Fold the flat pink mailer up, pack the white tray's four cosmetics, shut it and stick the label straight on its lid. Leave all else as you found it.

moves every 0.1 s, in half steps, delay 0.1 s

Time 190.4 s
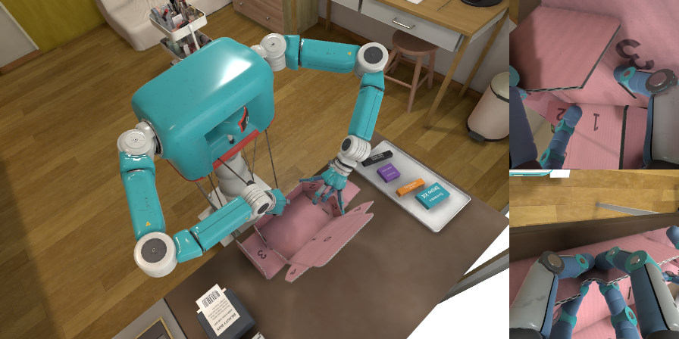C555 R497732373532587538595470489000t500491621i510500620m500505623r495500622e422673312 L529736374443572460554569548046t500533624i596500609m500473623r405500609e575670461

L521500497512522508500t500500499
L515500498509518505500t500499500
L511498497504514504500t500498500r498500498
L505498497503508503500t500497500
L501498499501504501500t500496499
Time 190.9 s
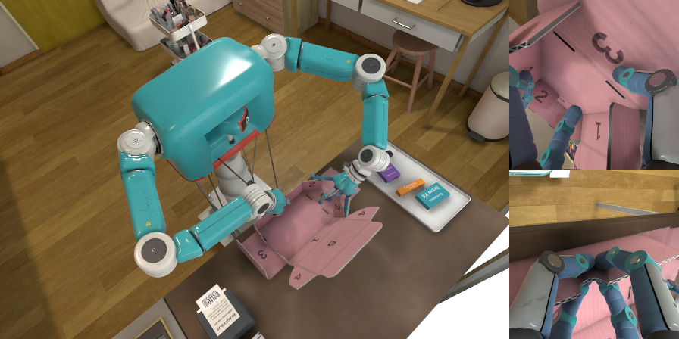C555 R497732373532587538595470489000t500491621i510500620m500505623r495500622e422673312 L533736374433571476557569544045t500532624i596500609m500473623r405500610e573674455

Li502500498
hold
Lt500499500
Lt500499500
L500498497
L500500494
L497500492500502500500
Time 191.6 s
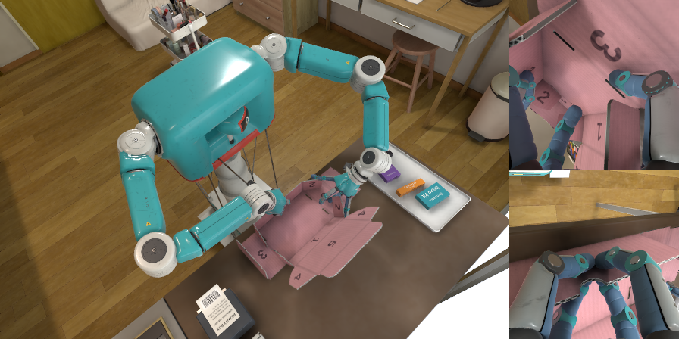C555 R497732373532587538595470489000t500491621i510500620m500505623r495500622e422673312 L533736373433570478558569543040t500527623i596500609m500473623r405500610e572674454

L494500489i501500499
L491498492
L490498496
L484500500497494497500r499500499
L479500503496490496500i502500498r499500499
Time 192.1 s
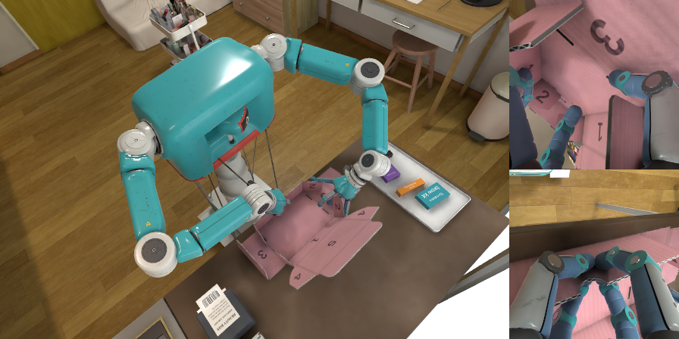C555 R497732373531587538595471489000t500491621i510500620m500505623r495500622e422673312 L532737371433570477558569543040t500527623i595500609m500473623r404500609e572674453

L476500506494488498500r499500499
L476500506494488498500r501500500
L476500506493486496500r501500500e508484518
L476500506491486495500
L478500507493488493500
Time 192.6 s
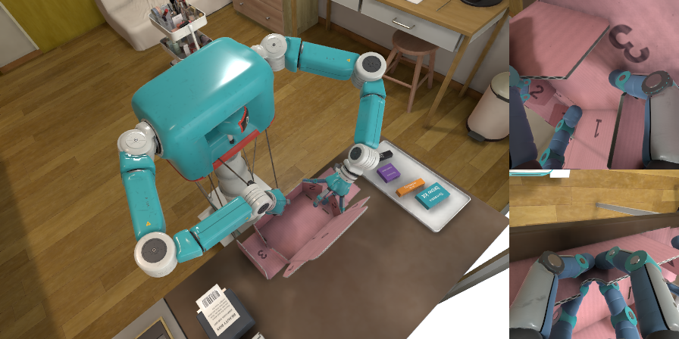C555 R497732373531587538595471489000t500491621i510500620m500505623r495500622e422673312 L528737372440571464554570547041t500528624i595500609m500473623r403500607e574671458

L478500507493488493500i503500497
L480498504494490495500t500498499r502500501
L482498502496494496500i503500497r502500501
L483498501i503500497r502500501
L483498501497498500500t500497500i502500497r503500501
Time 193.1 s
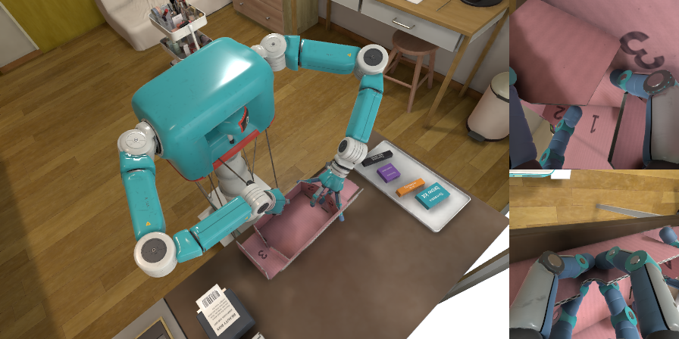C555 R497732374531587538595471490000t500491621i511500620m500505623r494500622e421673312 L526737372447572455553569548042t500529623i598500607m500473623r403500608e575668460

Lr503500501
Lr503500501
L484498500500502500500t500496500i500500499r502500501
L486498501500504500500i500500499r502500500
L487496502499506501500i500500499r502500500
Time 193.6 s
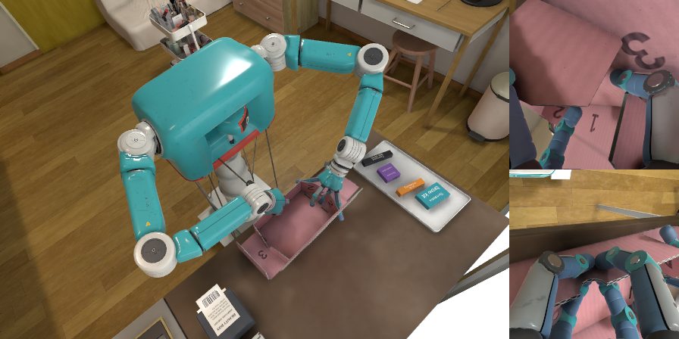C555 R496732374531587538595471490000t500491621i511500620m500505623r494500622e421673312 L526737373448572454553569549042t500529623i599500606m500473623r404500609e575667460

L490496505499510501500t500496499i500500499r502500500
L493496507499514499500t500496499i500500498r500500498
L493496507499512499500t500496499i501500497r501500499
L492494506500508500500i502500498r501500499
Lr500500498
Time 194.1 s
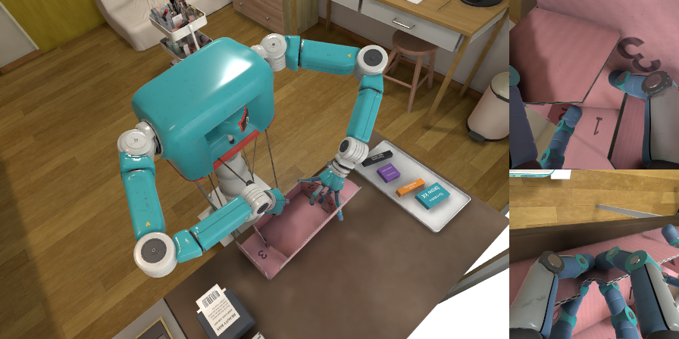C555 R497732374531587538595471490000t500491621i511500620m500505623r494500622e421673312 L525737374445571457555570545040t500527623i596500609m500473623r402500606e575670461

L492496501500502497500r500500498
L490496499500498497500i502500498r500500498
L490496499499496499500r500500498
L491494498500496500500i502500498r500500498
L493494499500496500500t500498499r500500498
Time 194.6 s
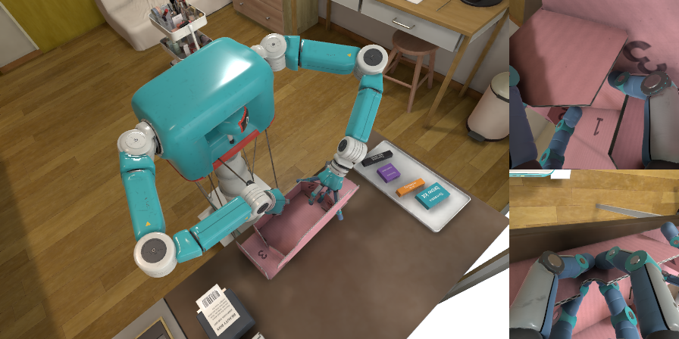C555 R497732374531587538595471490000t500491621i511500620m500505623r494500622e421673312 L525737374446571456554570546039t500526623i596500609m500473623r400500605e575669461

Lr500500498
L494496500i503500497r500500498
Lt500499499r500500498
Lr500500498
Li503500497r501500498
Lt500499500r500500498
L494496500500500497500i501500498r500500498
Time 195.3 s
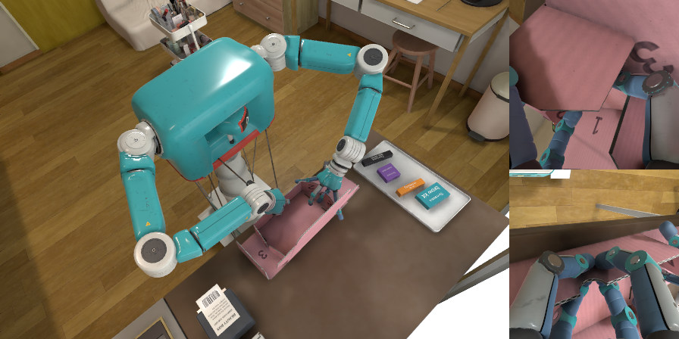C555 R497732374531587538595471490000t500491621i511500620m500505623r494500622e421673312 L524737374446571455553570548040t500527623i597500608m500473623r399500604e575668461

L492496501500498497500i501500499r500500498
L489496501499496499500t500499500r500500498e499482492
R500512500 L490498502i501500499r500500498
R499510501 L492500501499498499500r500500498
R499508501500500500500 L494502500t500501500r500500497
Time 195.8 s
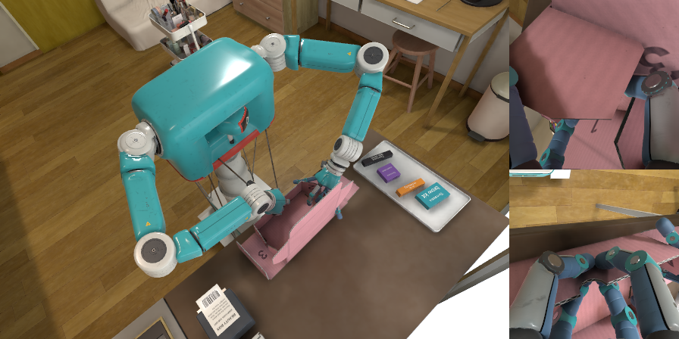C555 R497732374531587538595471489000t500491621i510500620m500505623r495500622e421673312 L523737374448571453552570549039t500526623i596500609m500473623r400500605e575666460

R497506503501500499500 L494504500r500500497
R495504506 L492506503r500500497
R491502510501500499500 L486506506r499500497
R484500518 L481504512t500502501r499500497
R479500524500502500500 L477504520503504500500r500500497
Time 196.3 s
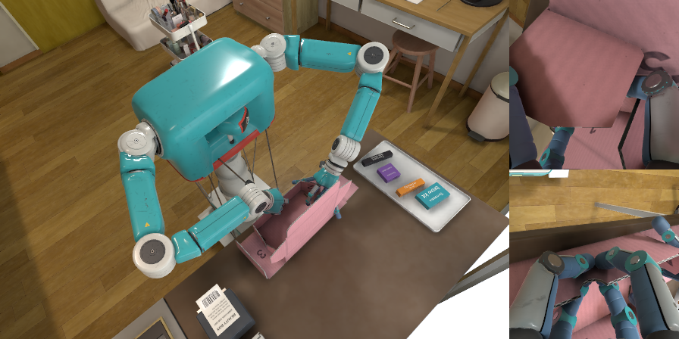C555 R495732375533587538594469488000t500491621i510500620m500505623r494500622e420674312 L521738375449571452552570549038t500525622i596500608m500473623r399500604e575665460

R476500527 L474504523501504501500r500500497
R475500528503502500500 L472504523501504501500t500504502r500500497
R473500530503502500500 L470502524r500500497
R473500530 L470502524500504500500t500505502r500500497
R475500528501502501500 L473504524500504500500r499500497e498488493
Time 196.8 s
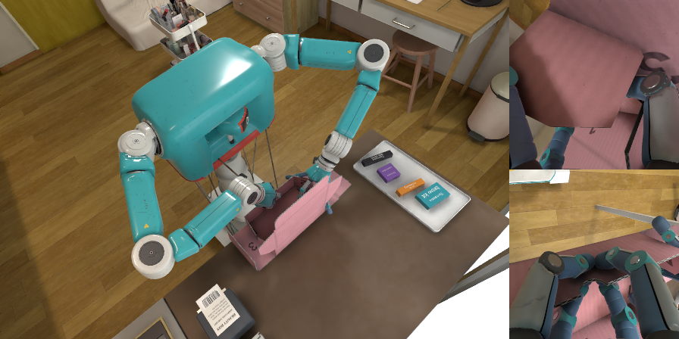C555 R488732381534587537594469486000t500491621i510500620m500505623r494500622e419675312 L515738381447572454554570547038t500525623i596500608m500473623r400500604e575662460

R476500527 L474504523501504501500t500506502i500500499r499500497e497488489
R481500521501500499500 L478502518t500507502i500500499r499500497
R488500516501500499500t500526479i469500471m500463460r537500462 L484502512i500500499r499500497
R494500510t500528476i466500466m500461454r539500456 L491504508t500508502i502500497r499500497
Li502500497r499500497
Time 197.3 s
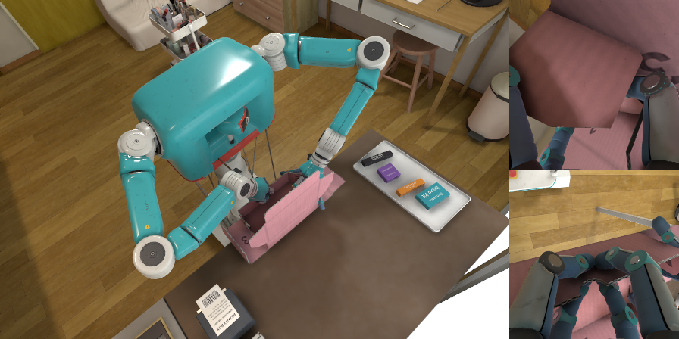C555 R484732386535587536594469484000t500491621i510500620m500505623r494500622e419677312 L511738384446571456555570546038t500525623i596500609m500473623r399500604e575659459

Lt500509502i503500496r499500497
Li503500495r499500497
Rt500524481i471500474m500465465r534500466 Li504500495r499500497
Rt500510494i487500492m500484489r516500490 Lt500510502i504500494r499500497
Rt500499500i501500500m500501500r499500500 Li503500495r499500496
Rt500498500i502500500m500502500r498500500 Lt500511502i504500495r499500496
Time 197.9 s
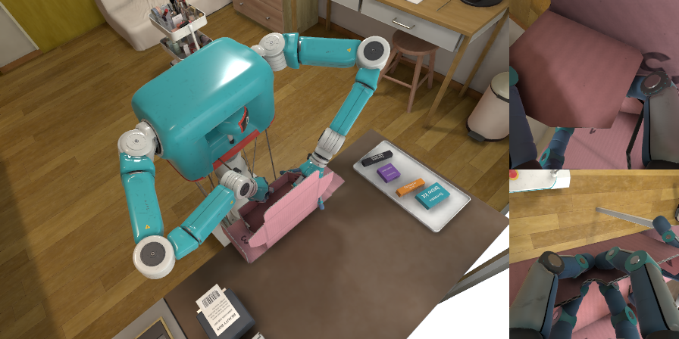C555 R484732386535587536594469484001t500491621i510500620m500506623r494500622e419677312 L511738384446571455555570546038t500525623i597500607m500473623r399500604e575659459

Rt500497500i503500500m500503500r497500500 Li504500494r499500496
Rt500497500i504500500m500504500r497500500 Lt500511502i504500494r499500496
Rt500487500i514500501m500518499r486500500 Li505500493r499500497
Rt500475501i527500502m500529499r478500501 Lt500512503i505500493r499500497
Rt500470500i530500502m500531499r471500500 Li504500493r499500497
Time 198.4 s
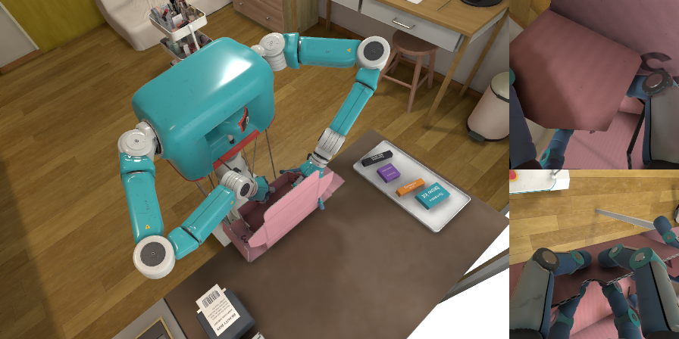C555 R484732386535586537594469484013t500485622i516500621m500511623r489500623e419677312 L510738384446571455554570546039t500526622i599500605m500473623r399500604e575659458

Rt500472500i530500501m500530500r469500500 Li504500494r499500497
Rt500484501i518500501r477500500 Lt500512503i503500495r499500497
Ri508500500m500511501 Lt500513503i502500496r499500497
Ri501500500 Li502500496r499500496
Li502500496r499500496
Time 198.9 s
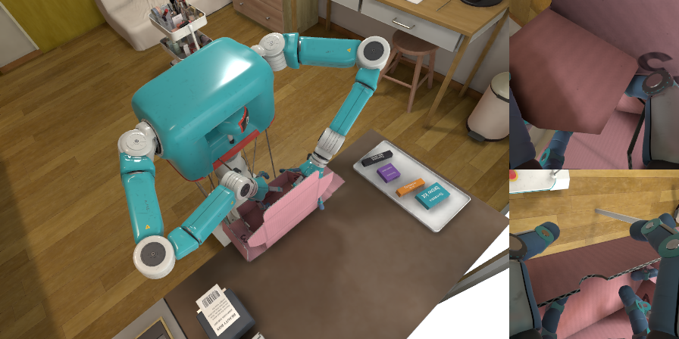C555 R484732386535586537594469484085t500451624i550500623m500549623r452500623e418677312 L510738384446571455554570546039t500526622i602500603m500473623r399500604e575659458

Li501500497r499500496
Lt500514503i501500497r499500496
L497506503i501500497r499500496
L497508503i501500497r499500496
R500496500 Li501500497r499500496
R496490496 Li501500497r499500496
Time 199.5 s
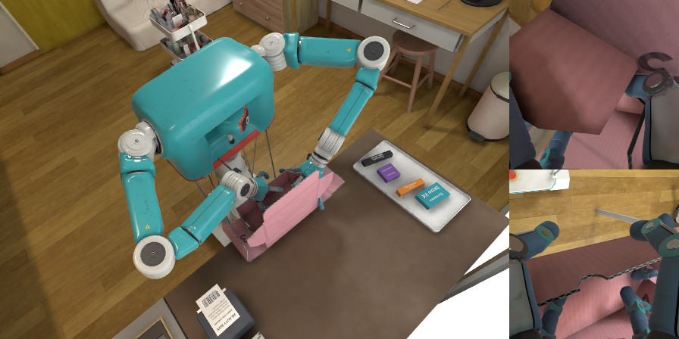C555 R484732386535586537594469484085t500451624i550500623m500549623r451500623e418677312 L510738384446571455555570546039t500526622i601500603m500473623r399500604e575659458

R490480491501500501500 Li501500497r499500496
R476460482500500503500 Li501500498r499500496
R464440471502502504500 Li501500498r499500496
R455434457 Li501500498r499500496
R447436448501500499500 Lt500515504i501500498r499500496
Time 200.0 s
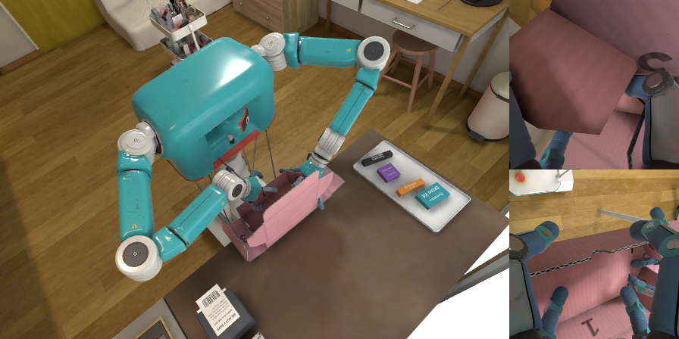C555 R477721379533587537594472483085t500451624i550500623m500549623r451500623e408667308 L510738384446571455555570546039t500526622i601500603m500473623r399500604e575659458

R440446441501500496500 Li501500498r499500496
R438458437501502493500 Li500500498r499500496
R452474452501502493500 Li501500498r499500496
R470488473500500494500 Li501500498r499500496
R481496486501500496500 L500510503i501500497r499500496
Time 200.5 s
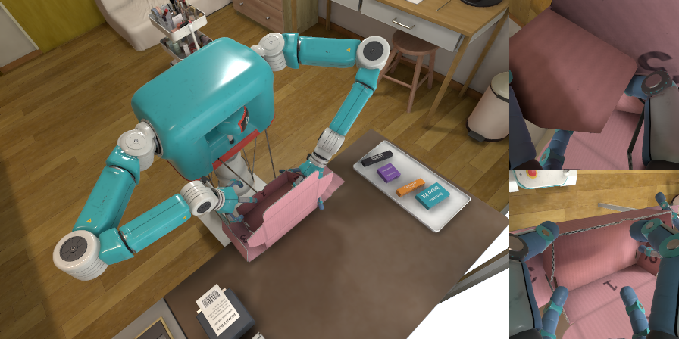C555 R464711366538585537592467482085t500451624i550500623m500549623r451500623e384657308 L510738384446571455555570546039t500526623i601500604m500473623r399500604e575659458

R481496486501502496500e457514510 Li501500497r499500496
R482496487501500496500e461554511 Lt500515503i501500497r498500496
R482496487501500496500e460588515 Li501500497r498500496
R482496484e460590518 Li501500497r498500496
R479496484501502496500e460576524 Li501500497r498500496
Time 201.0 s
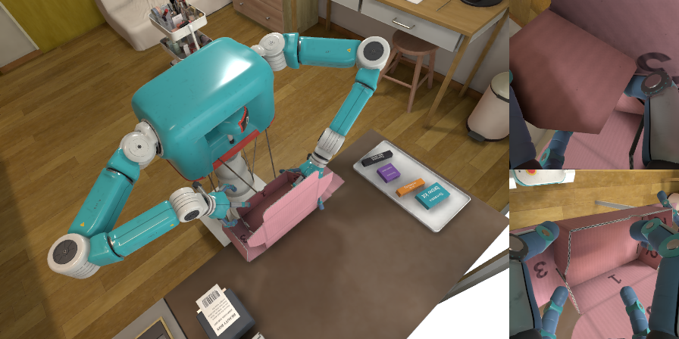C555 R460711362542583538591463481085t500451624i550500623m500549623r451500623e372667311 L510738384446571456555570546039t500525623i600500604m500473623r399500604e575659458

R482498490501500496500e473596530 Li501500497r498500496
R482500490501502496500e486630543 Li501500497r498500496
R482500490500502494500e507662565 Li501500497r498500496
R479502487501502493500e534678589 Li501500497r499500496
R478504483502506494500e525632584 Li501500497r499500496
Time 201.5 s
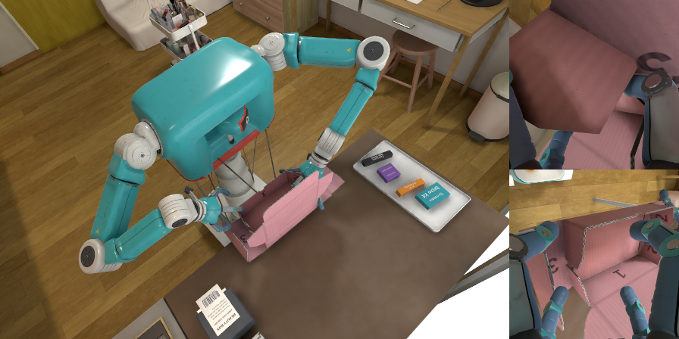C555 R454711359546580538589459480085t500451624i550500623m500549623r451500623e367698322 L510738384446571456555570546039t500526623i601500604m500473623r399500604e575659458

R476504484503506497500e496560553 Li501500497r499500496
R478502486501502496500e461500519 Li502500497r499500496
R478504489501502496500e435462501 Li502500497r499500496
R465514485504506493500e405454520 Li502500497r499500496
R441530477506508487500e379468567 Lt500516503i502500497r499500496
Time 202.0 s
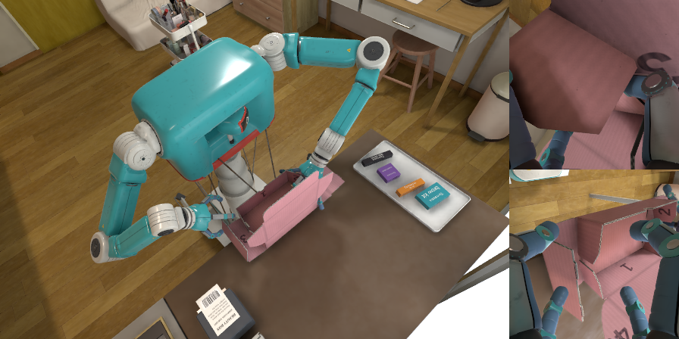C555 R447713354552576538585455474085t500451624i550500623m500549623r451500623e356710336 L510738384446571456555570546039t500525623i601500604m500473623r399500604e575659458

R430548473507508483500e386496605 Li502500497r499500496
R438566480510510482500 Li502500497r499500496
R455578490510510485500 Li502500496r499500496
R472584499508508485500 Li502500496r499500496
R483574504506506490500 Li502500496r499500496
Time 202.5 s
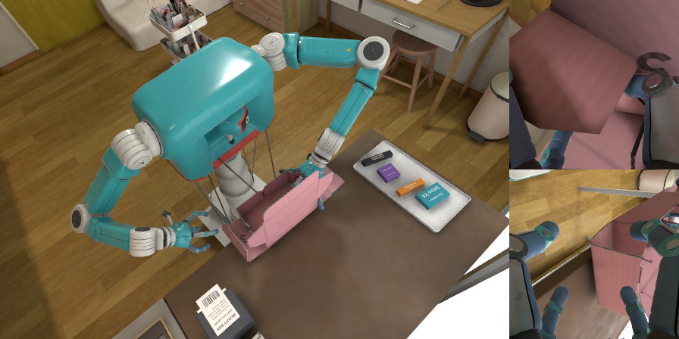C555 R433729349565565539576446464085t500451624i550500623m500549623r451500623e337712359 L510738384446571455555570546039t500526622i601500604m500473623r399500604e575659458

R492552506504504493500 Li502500497r499500496
R497530503501502496500 Li501500497r499500496
R499512501501502499500 Li501500497r499500496
Li501500497r499500496
Li501500497r499500496
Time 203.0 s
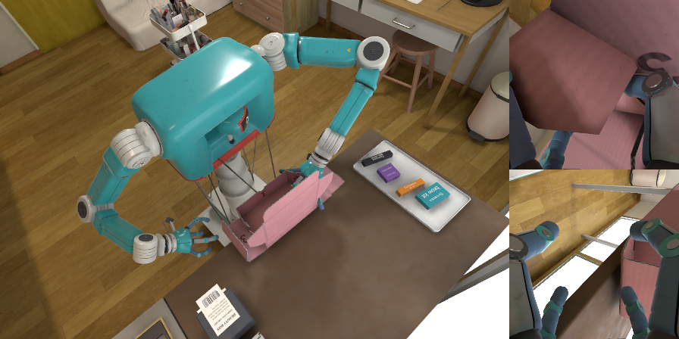C555 R431740350570560539572443459085t500451624i550500623m500549623r451500623e336716371 L510738384446571455555570546039t500526622i601500604m500473623r399500604e575659458

Li501500497r499500496
R503506503 Li501500497r499500496
R505520507 Li501500497r499500496
R509538511 Li501500497r499500496
R517554517 Li501500497r499500496
R525550523 Li501500497r499500496
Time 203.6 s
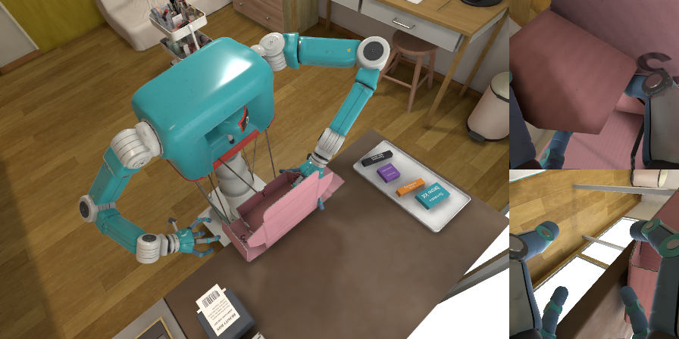C555 R433746351570560539572443459085t500451624i550500623m500549623r451500623e338718374 L510738384446571455555570546039t500526622i601500604m500473623r399500604e575659458

R530530524 Li501500497r499500496
R527502521 Li501500497r499500496
R521478516499500501500e513510498 Li501500497r499500496
R516460509496498507500 Li501500497r499500496
R513450503492494515500 Li501500497r499500496
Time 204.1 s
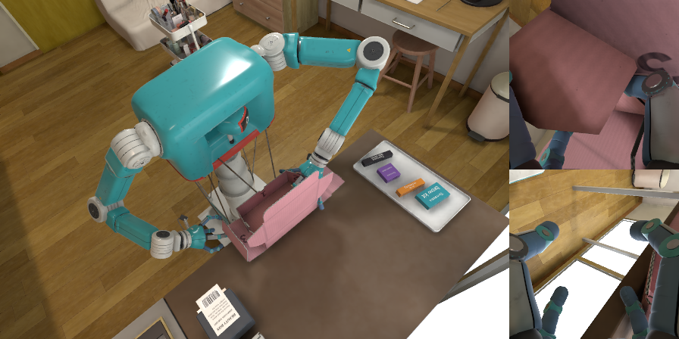C555 R440749357569561539572444460085t500451624i550500623m500549623r451500623e341722373 L510738384446571455555570546039t500526622i601500604m500473623r399500604e575659458

R514448499487490521500 Li501500497r499500496
R518450498484486524500 Li501500497r499500496
R524456494486482522500m500501499 Li501500497r499500496
R528464487487478518500 Li501500497r499500496
R531474480491478510500m500502499 Li501500497r499500496
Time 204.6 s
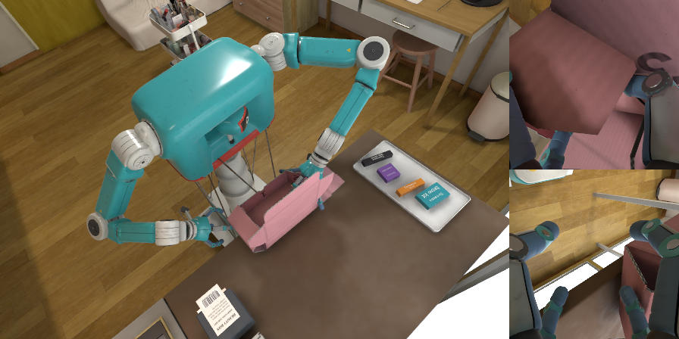C555 R444738357553576537585454474084t500451624i550500623m500548624r451500623e349720355 L510738384446571455555570546039t500526622i601500604m500473623r399500604e575659458

R535484472497480503500 Li501500497r499500497
R538490469503482500500m500503500 Li501500497r499500497
R541494469504486496500m500504500 Li501500497r499500497
R541494472507496493500e539512489 Li501500497r499500497
R541494478509508490500m500505500 Li501500497r499500497
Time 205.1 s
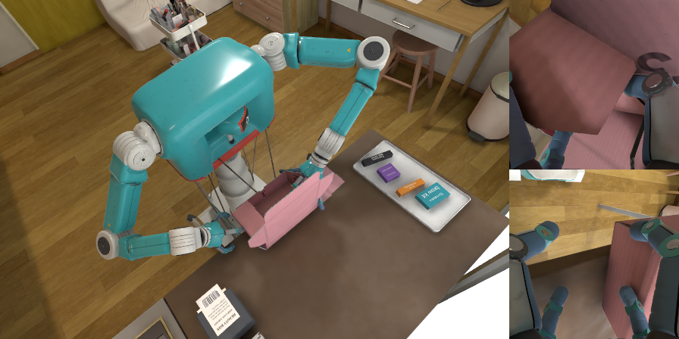C555 R454734349544578544589456490083t500451624i550500623m500547623r451500623e366719339 L510738384446571455554570546039t500526622i601500604m500473623r399500604e575659458

R537490485511514488500 Li501500497r499500497
R532482494511516488500m500505500 Li501500497r499500497
R529474504509514490500m500505500 Li501500497r499500497
R526470513 Li501500497r499500497
R528472520t500502499i496500500m500496500r504500499 Lt500517503i501500497r500500497
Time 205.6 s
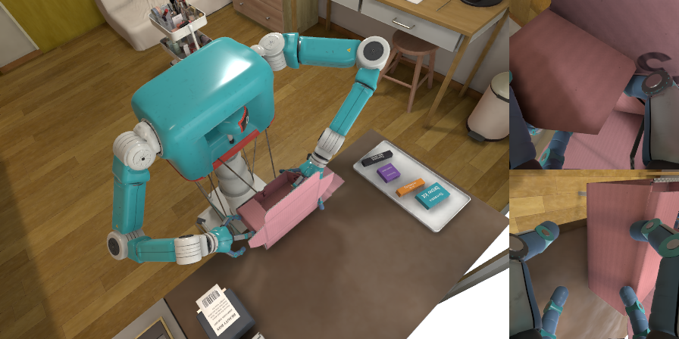C555 R463730346555570545583449477084t500451624i549500623m500548623r451500623e369722341 L510738384446571455554570546039t500526622i601500604m500473623r399500603e575659458

R536480526497500500500t500511499i485500499m500483499r516500498 Lt500517503i501500498r501500498
R537488530493500507500t500519497i476500496m500474496r526500495 Li500500499r502500499
R536496532488500513500t500500501i505500501m500505501r499500500 Li499500500r502500500
R531502528487500515500t500494501i517500504m500518504 Li498500500r502500500
R524504524490498515500t500490501i529500506m500530506 Li498500500r502500500
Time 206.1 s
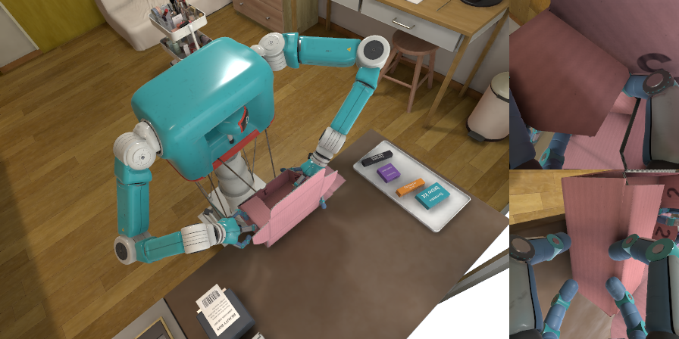C555 R470725351552575541585452478053t500461623i529500619m500527619r465500622e380721335 L511738385446571455554570546039t500526622i602500603m500473623r398500603e575659459

R510506509492500512500i513500502m500517502r493500501 Li499500500r502500500
R501502501495500506500i503500500m500503500r496500501 Li499500499r502500499
Rt500499500i498500500 Li499500499r502500499
Rt500501500i499500499m500500499r502500500 Li500500499r501500499
Rt500506499i493500499m500494499r510500499 Lt500516504i500500499r501500499
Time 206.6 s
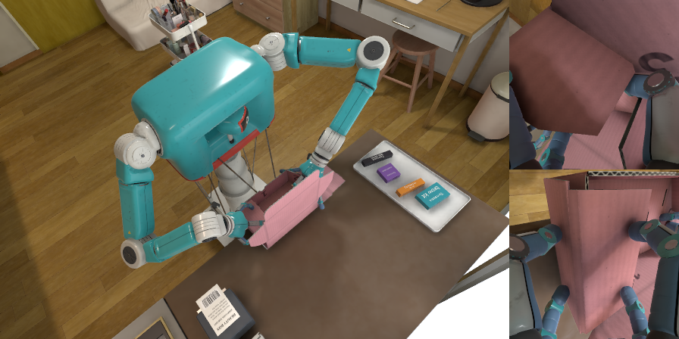C555 R472726354547580537588457481082t500454623i548500624m500549624r453500623e384720333 L511738384446571455554570546040t500526622i601500604m500473623r399500604e575659459

Rt500507500i492500500m500493500r512500499 Li500500499r501500499
Rt500508500i492500500m500492500r512500499 Li500500499r501500499
Rt500508500i492500500m500492500r511500499 Li500500499r501500499
Rt500505499i495500499m500495499 Lt500516504i500500499r501500498
Rt500502500i499500500m500499500r505500500 Li500500499r500500498
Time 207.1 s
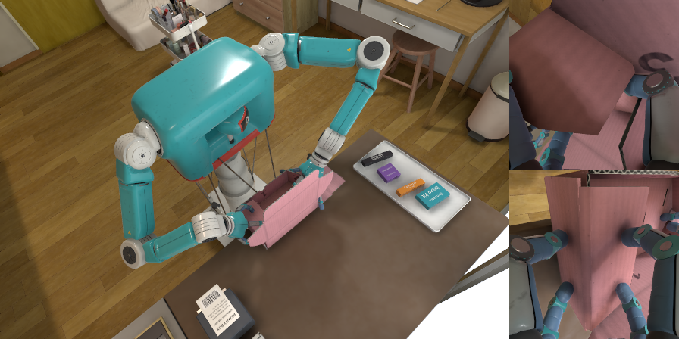C555 R472727353547580537588457481064t500463623i539500623m500540623r462500623e384720333 L511738384446571455554570546039t500526622i601500604m500473623r400500605e575659459

Rt500499500i502500500m500503500r502500500 Li500500499r500500498
Rt500498500i503500500m500505500r501500500 Li500500498r500500498
Rt500497500i503500500r499500500 Lt500515503i500500498r500500498
Rt500498500m500503500 Li500500498r500500498
R501500501499500501500t500498500i502500500r498500500 Li500500498r500500497
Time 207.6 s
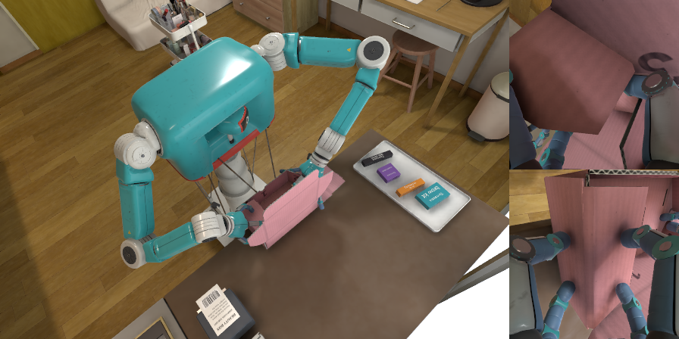C555 R472727353547580537588457481067t500462623i540500623m500542623r462500623e384720333 L511738384446571455555570546039t500526623i600500604m500473623r400500605e575659459

R503500503495500506500i499500500m500498500r499500500 Li500500498r500500497
R506504505491500510500m500496500r499500500 Li500500498r500500497
R506506508491500513500t500501500i498500500m500498500r502500500 Li501500498r499500497
R503510505491498513500t500506499i492500499m500493499r509500499 Li501500498r499500497
R502512504489498512500i491500499m500493499r510500498 Li501500498r499500497
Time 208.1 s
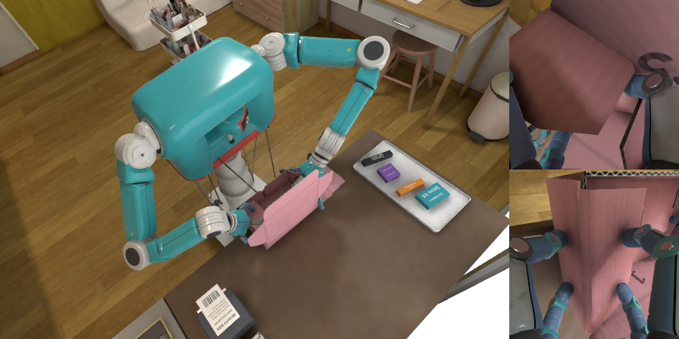C555 R473728354541585532591463483067t500461623i541500623m500541623r460500623e388718331 L511738384446571455555570546039t500526622i600500604m500473623r400500604e575659459

R500512503489500512500 Li501500498r499500497
R497512503491500510500r507500499e512488487 Li501500498r499500497
R497512500492500509500 Li501500498r499500497
R496510499495500509500i498500500 Li501500497r499500497
R496508499498500506500t500505500i495500499m500495499r507500499 Li501500497r499500497
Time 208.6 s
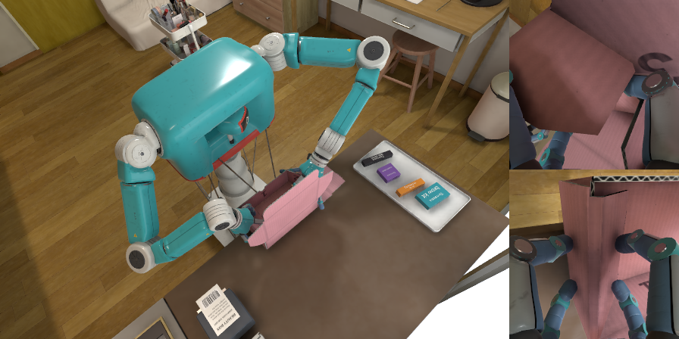C555 R472731355531592524595471486055t500466622i533500622m500535622r467500622e392716328 L511738384446571455555570546039t500526622i600500604m500473623r400500604e575659459

R496508499497500503500t500506500i494500499m500494499r508500499 Li501500497r499500497
R494508498t500507500i492500499m500492499r509500499 Li501500497r499500496
R496504499499500501500t500507499i490500498m500491499r511500498 Li501500497r499500496
Rt500507499i489500498m500490498r511500498 Li501500497r499500496
Rt500508498i488500497m500489497r512500497 Li501500497r499500496
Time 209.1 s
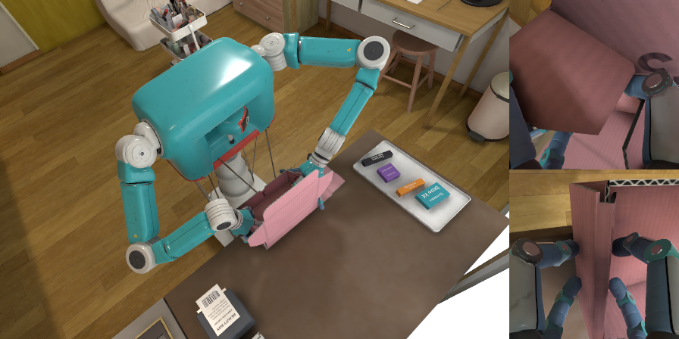C555 R471734354528593522596474487039t500474621i527500621m500527621r475500621e392715328 L511738384446571455555570546039t500526622i601500604m500473623r399500604e575659459

Rt500508498i488500497m500489497r514500496 L500498500500500500500i501500497r499500496
Rt500509497i488500496m500490497r516500494 Li501500497r499500496
Rt500509497i489500496m500490497r517500493 Li501500497r499500496
Rt500508497i489500495m500490496r517500493 Li501500497r499500496
Rt500507497i490500495m500491496r516500493 Li501500497r499500496
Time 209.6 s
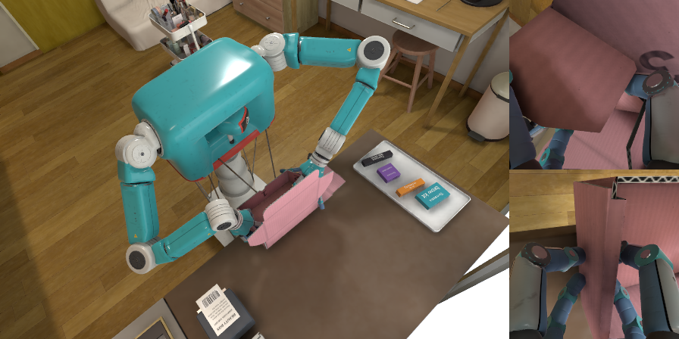C555 R471734354528594522596475487022t500482620i517500619m500517619r480500621e392715328 L511737384446571455555570545041t500527623i601500604m500473623r399500604e575659459

Rt500506497i491500495m500492496r515500492 Lt500513503i501500497r499500496
Ri490500495m500492496r515500492 L496504499i501500497r499500496
R502498504500498500500t500502499i495500498m500496498r511500495e501492493 L494508500t500512503i501500497r499500496
R502500504501496501500t500507497i489500494m500490495r518500491e501488490 L494510500i501500497r499500496
R500502503t500508496i487500493m500489494r519500490 L494510500i501500497r499500496
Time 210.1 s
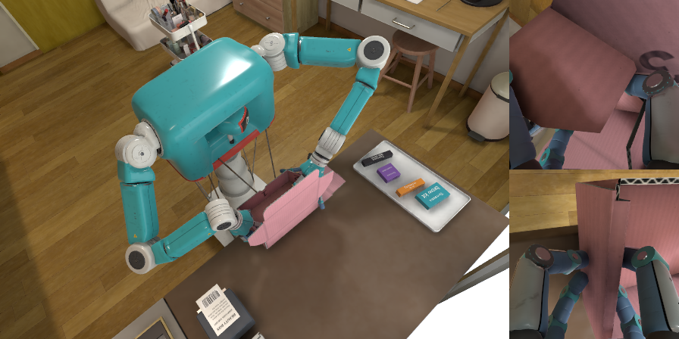C555 R471734353527594521596476487016t500485619i514500618m500514618r483500620e392714326 L511737384446571455555570545040t500527623i601500604m500473623r399500604e575659459

R499502504500498500500i486500492m500488493r520500489 Li501500497r499500496
R499502504499500501500t500508495i485500491m500487492 Li501500497r499500496
R500500503497498503500t500509495i484500491m500486492r521500488 Lt500512502i501500497r498500496
R500500503498498506500t500510494i484500490m500485491r522500487e509490490 Li501500497r498500496
R500498503498498506500i483500489m500484490r523500486e510482485 Li502500497r498500496
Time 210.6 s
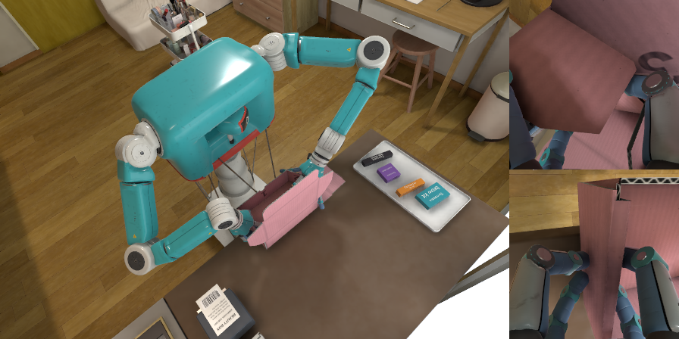C555 R470734353524595519597478488013t500487619i513500618m500514618r484500620e394712325 L511738384446571455555570546039t500526622i601500604m500473623r399500604e575659459

R500498503496498504500t500511493i482500488m500484490r524500485e508482485 Li501500497r499500496
R499496504496500504500i481500488m500483489r525500484e508482485 Lt500512503i501500497r499500496
R499496504496500504500t500512492i481500487r526500482e509482487 Li501500497r499500496
R500494503497498503500i480500487m500482488e508482488 Li501500497r499500496
R501494501497498503500t500513491i479500486m500481487r527500480e509480487 Li501500497r499500496
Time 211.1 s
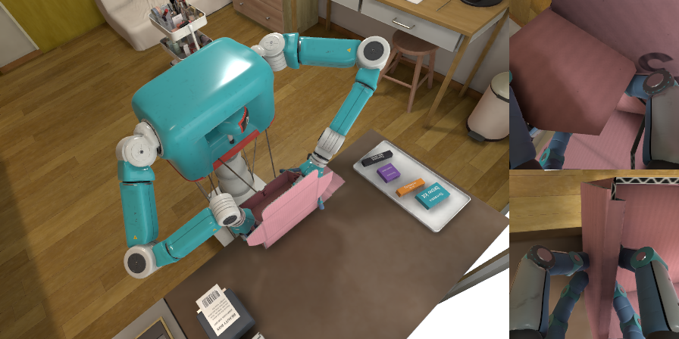C555 R470734354519597515598483488012t500487618i513500618m500513617r484500620e396708322 L510738384446571455555570545039t500526622i601500604m500473623r399500604e575659459

R501494501496500504500t500514491i479500485m500480487r528500479e512480487 Li501500497r499500496
R500494503496500504500i478500484m500480486r529500478e511480488 Li501500497r499500496
R500494503497498503500t500515490i477500484m500479486r530500477e509480490 Lt500512504i501500497r499500496
R500494503499498501500t500515489i477500482m500478484r530500476e506482490 Li501500497r499500496
Rt500516489i476500482r531500475e502486491 Li501500497r499500496
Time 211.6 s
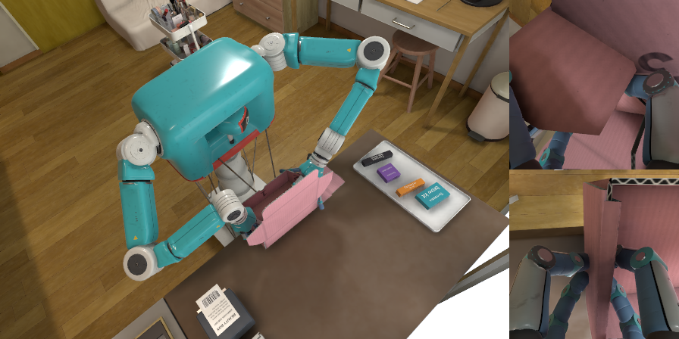C555 R470734354514598511599487489011t500488618i512500617m500512617r485500620e399702318 L510738384446571455555570545039t500526622i601500604m500473623r399500604e575659459

Rt500516488i475500481m500477483r531500474 Li501500497r499500496
Rt500517488i474500480m500476482r532500473 Li501500498r499500496
Rt500517487i474500479m500475481r533500472 Li501500498r499500496
Rt500518486i473500478m500475480r534500470 Lt500513503i501500498r499500496
Rt500519486i472500477m500474479r534500469 Li501500498r499500496
Li501500498r499500496
R499498501501500501500 Li501500498r499500496
R499500501 Li501500498r499500496
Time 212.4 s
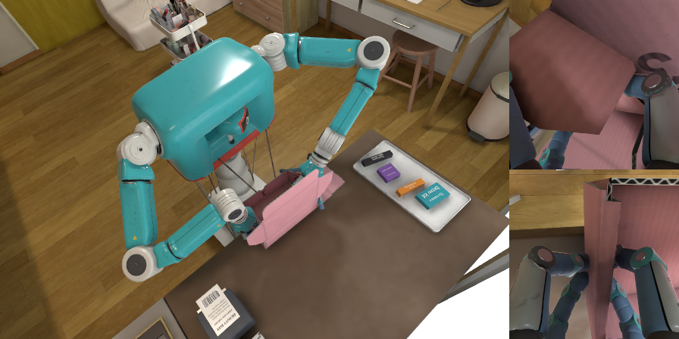C555 R470734354514598511599487489011t500488618i512500617m500512617r485500620e400700317 L510738384446571455555570545039t500526623i601500604m500473623r399500604e575659459

R500502500500498500500 Li501500498r499500496
R500502500499498501500 L499508501i501500498r499500496
R500502503499500501500t500519485i472500476m500473478r534500470 Li501500497r498500496
R499504501 Lt500514503i501500497r498500496
R499506501500500500500 Li501500497r498500496
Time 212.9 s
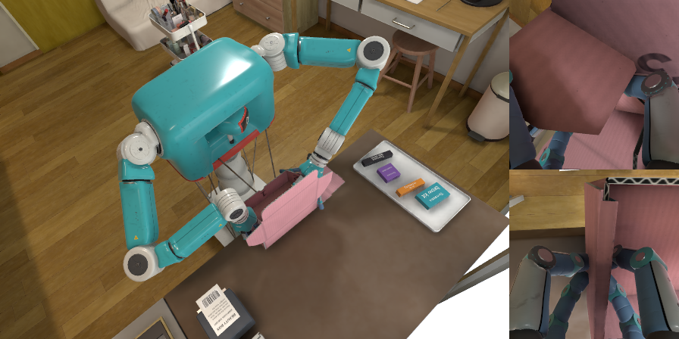C555 R470734354512599510599489489011t500488618i512500617m500512617r485500620e401701317 L510738384446571455555570545039t500526623i601500604m500473623r400500604e575659459

R499508501 Li501500497r498500496
R499508501500500503500 Li501500497r498500496
Li501500497r498500496
Lt500514502i501500497r498500495
Li501500497r498500495
